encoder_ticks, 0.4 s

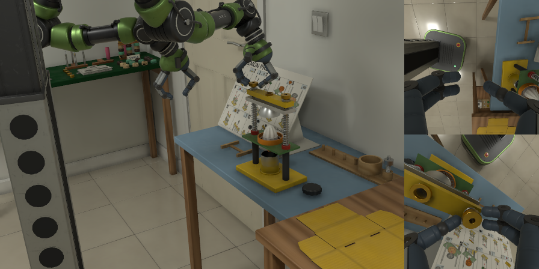R joints -42 34 58 -30 -85 -101, 547 146 288, -12 9 -99, -79 59 16, 30, tips 0 -24 129, 12 23 130, -12 23 130. L joints -27 -34 130 -24 -64 -141, 302 156 282, 0 0 -100, 99 13 0, 34, tips 0 27 130, 12 -25 131, -12 -25 131. Torso joints 837. Base. Camera 59 -1288 732, 20 91 -37, 97 -24 -7
1575,2433,2704,1701,1079,903,30,0,-24,129,12,23,130,-12,23,130,1742,1666,3526,1774,1324,440,34,0,27,130,12,-25,131,-12,-25,131,837,0,0,2048

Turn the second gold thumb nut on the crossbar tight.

1597,2373,2802,1889,1294,307,31,0,-25,129,12,23,130,-12,22,130,1742,1666,3526,1774,1325,440,34,0,26,130,12,-25,130,-12,-25,131,837,0,0,2048
